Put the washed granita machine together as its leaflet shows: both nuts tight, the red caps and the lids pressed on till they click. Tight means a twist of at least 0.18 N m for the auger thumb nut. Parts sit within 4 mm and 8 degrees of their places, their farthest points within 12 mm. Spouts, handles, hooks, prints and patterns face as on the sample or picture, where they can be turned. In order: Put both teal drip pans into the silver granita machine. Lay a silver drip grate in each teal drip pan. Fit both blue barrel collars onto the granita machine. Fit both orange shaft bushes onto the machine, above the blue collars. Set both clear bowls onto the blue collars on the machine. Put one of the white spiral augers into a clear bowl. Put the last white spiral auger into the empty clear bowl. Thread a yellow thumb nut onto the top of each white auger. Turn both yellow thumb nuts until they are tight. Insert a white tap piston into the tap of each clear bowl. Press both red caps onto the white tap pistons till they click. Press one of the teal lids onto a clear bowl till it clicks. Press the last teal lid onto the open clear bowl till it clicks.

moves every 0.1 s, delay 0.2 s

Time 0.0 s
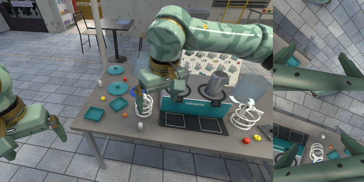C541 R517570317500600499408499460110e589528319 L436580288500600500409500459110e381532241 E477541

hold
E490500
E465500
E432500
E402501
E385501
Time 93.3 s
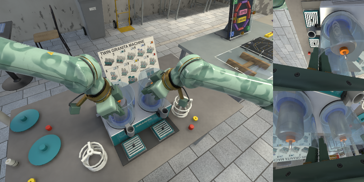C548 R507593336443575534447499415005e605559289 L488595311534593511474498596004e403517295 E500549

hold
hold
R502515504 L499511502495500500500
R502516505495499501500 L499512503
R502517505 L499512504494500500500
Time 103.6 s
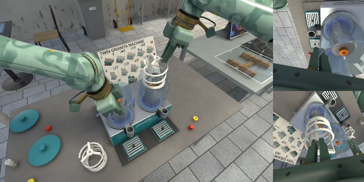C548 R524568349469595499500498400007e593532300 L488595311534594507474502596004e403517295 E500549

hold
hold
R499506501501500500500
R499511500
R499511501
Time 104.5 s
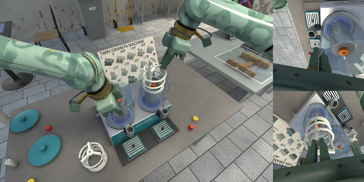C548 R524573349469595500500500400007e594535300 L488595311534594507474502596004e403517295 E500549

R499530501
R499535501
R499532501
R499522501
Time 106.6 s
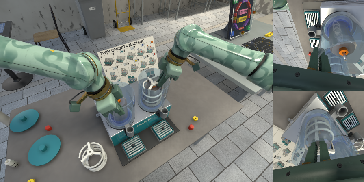C548 R524596349469595500500500400007e594549298 L488595311534594507474502596004e403517295 E500549

hold
hold
R500495501
R503484501
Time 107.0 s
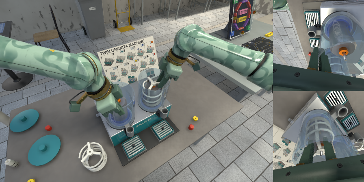C548 R525596349469595500500500400024e594549298 L488595311534594507474502596004e403517295 E500549

R506475501
R507470502
R511470501500498499522
R518472501501494498500
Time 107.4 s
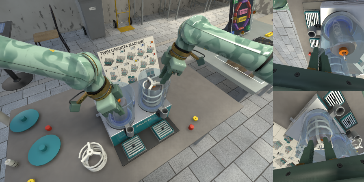C548 R527587349469595500500500400024e596543298 L488595311534594507474502596004e403517295 E500549

R528481500502488497500
R541495498504483496500
R547512496505479496500
R548528495506474495500
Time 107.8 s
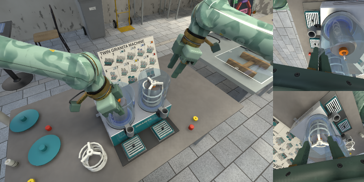C548 R542579348473596500520506402046e603539295 L488595311534594507474502596004e403517295 E500549

R543539495506471493500
R538546494506469492500
R535550494505468492500
R532549495504468493500
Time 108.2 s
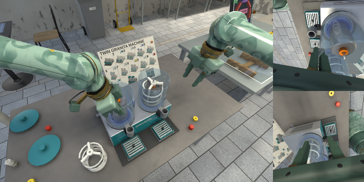C548 R559594345481598500556511417046e612548287 L488595311534594507474502596004e403517295 E500549

R530548496504470493500
R526545496503472494500
R524542495502475494500
R521539495501479495500
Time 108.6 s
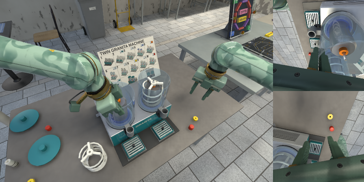C548 R574617343491600499589508454046e614559281 L488595311534594507474502596004e402517295 E500549

R517536496501483496500
R513533497501487497500
R510531498500489497500
R506528499500492498500
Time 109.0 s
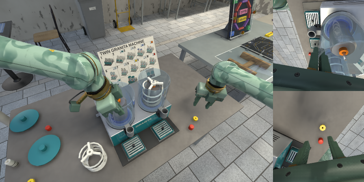C548 R580631341496600500597504475046e615565277 L488595311534594507474502596004e402517295 E500549

R503525500500495499500
R500522500
R499515501
R499507501
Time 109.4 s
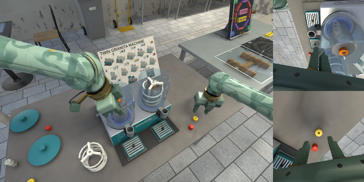C548 R582642340498600499599502483046e612570276 L488595311534594507474502596004e403517295 E500549

hold
hold
R500504501500497499500
R500508500501495499500
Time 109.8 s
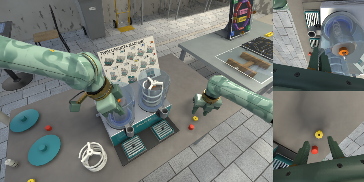C548 R582644340498600499598502483046e612571276 L488595311534594507474502596004e403517295 E500549

R499513500501495500500
R500516501500495500500
R499520501
R499522501500499500500
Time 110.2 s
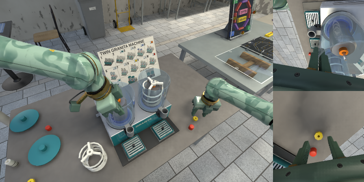C548 R582649340498600500600502490046e610573276 L488595311534594507474502596004e403517295 E500549

R499520501
R500516500
R499511501
R499506501
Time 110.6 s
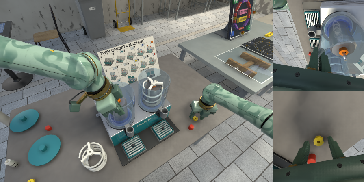C548 R582657340498600500600502491046e607577276 L488595311534594507474502596004e403517295 E500549

hold
hold
R500500501500499500460
R500500501500499500460
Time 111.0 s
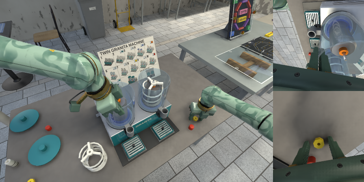C548 R582658340498600500600502491046e606577276 L488595311534594507474502596004e403517295 E500549

R500501501500500500460
R499501501500500499476
hold
hold
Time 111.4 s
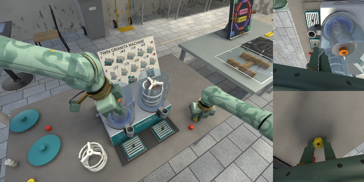C548 R582658340499600501600501492023e607577276 L488595311534594507474502596004e403517295 E500549

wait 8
L498510501
L499508501498500500516
hold
R500501501
hold
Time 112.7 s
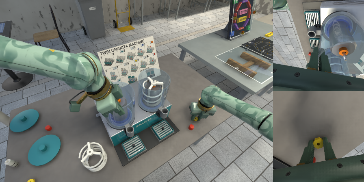C548 R583658340499600500600501492023e607577276 L488596311533594507474503596020e403518295 E500549

L500497499
L497490499
L495481499
L492472498e490487489
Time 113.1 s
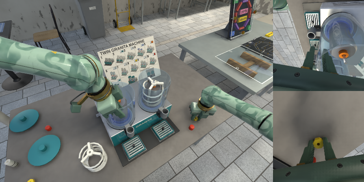C548 R583658340499600501600501492023e607577275 L488596311534594505474504596020e403517294 E500549

L489465497e484484485
L482461494501500500500e478484479
L475461490501501500500e471484472
L468463486501501499500e468489466
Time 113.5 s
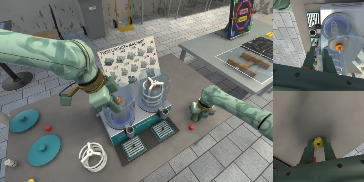C548 R583658340499600501600501492023e607577275 L484583310534594506474503596020e396510287 E500549

L465466484501501498505e464496461
L463470482502501498500e463503457
L462472482502502498500
L461474481502502498500
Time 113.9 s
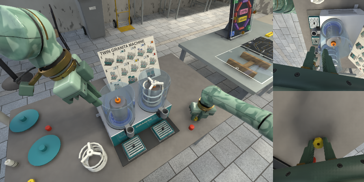C548 R583658340499600501600501492023e607577276 L470567304536593508475501597025e381508271 E500549

L460477480502502497500
L458480479503503497500
L457483479503503497500
L457490478502503497500
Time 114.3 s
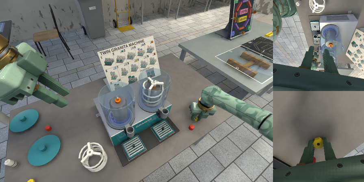C548 R583658340499600501600501492023e607577275 L453556295541591511478498597025e367517249 E500549

L456497477502504497500
L457507477502505498500
L460518477501505498500e502547456
L466530479500505498500
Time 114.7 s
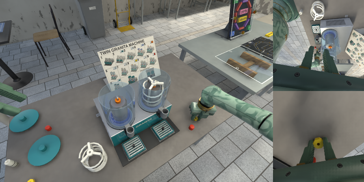C548 R583658340499600501600501492023e607577275 L434553286546588513483495598025e363537228 E500549

L472538481500505498500
L481545485499506498500
L489548489498506499500
L498549494498506499500
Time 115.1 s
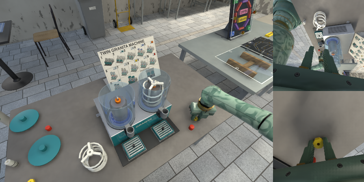C548 R583658340499600501600501492023e607577276 L420566277552585510491494599025e367555211 E500549

L508548499499506499500
L519545504499506500500
L527540509498506500500
L533534513498505499500
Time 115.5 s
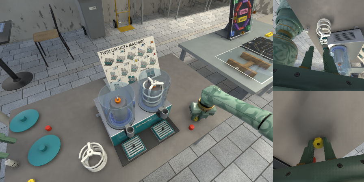C548 R583658340499600501600501492023e607577276 L421587276554584503500496600025e371564209 E500549

L537529516498504499500e495504536
L538526516499504499500e499508540
L537523515500503500500e507518537
L534521513500501500500
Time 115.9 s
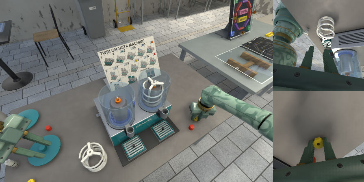C548 R583658340499600500600501492023e607577275 L436602281555583495508500600025e370566224 E500549

L531521511500501499500
L526520507
L521519504500500500500
L514517502
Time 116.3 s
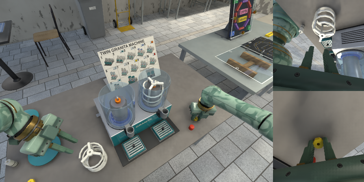C548 R583658340499600500600501492023e607577275 L450612286556583493512501599025e377578234 E500549

L510515500
L505509499
hold
hold
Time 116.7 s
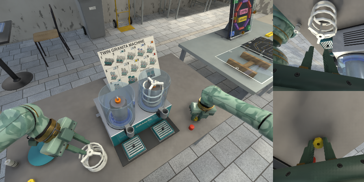C548 R583658340499600500600501492023e607577275 L455619287555583493511501599025e381584234 E500549

hold
R500491500 L507508499e508510497
R500480500 L513517498501500500500e515517495
R500473499500496500500 L514520497e516518494
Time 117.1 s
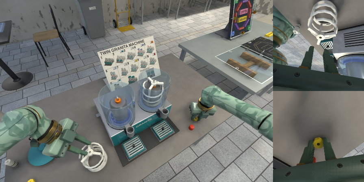C548 R583657340499600500600501492023e608577275 L456621287555583493511501599025e382585234 E500549

R498471497499490500500 L512519497
R498470493499484500500 L510517498
R497468489500480500500 L508513499
R495468482500475501500 L505508499
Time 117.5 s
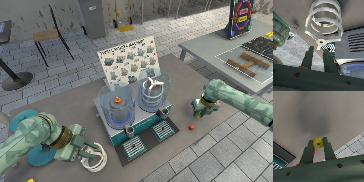C548 R582645338500600500600500506023e613571274 L462629286555583493511500599025e388592232 E500549

R493469477499471501500 L503504499500500500475
R491472474499469500500 L501502499
R488476474499470500500
R486480475499472500500
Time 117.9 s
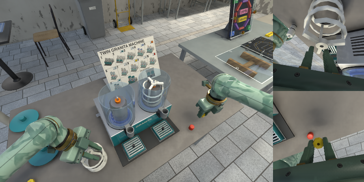C548 R580632329499600501589500545023e621565269 L463632286556583493511500599008e390593231 E500549

R485483477499475500500
R485486478499479501500
R486488481500483501500
R487489483500487500500
